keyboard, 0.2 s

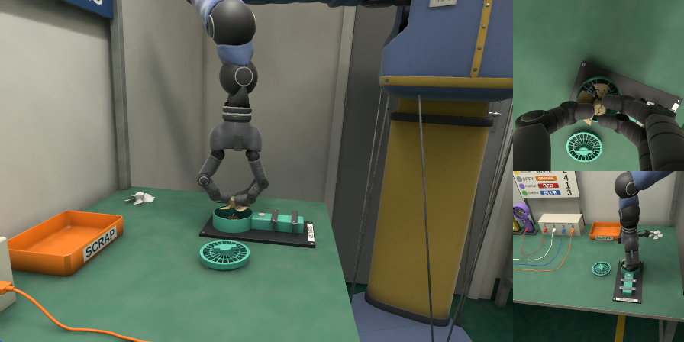R -39 241 670, -1 100 0, 99 1 17, 7, tips 0 -17 158, 15 14 162, -15 9 160. Base. Camera 304, 1 25 97, 100 -5 0

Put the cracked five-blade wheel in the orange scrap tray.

> r6 w1 x7
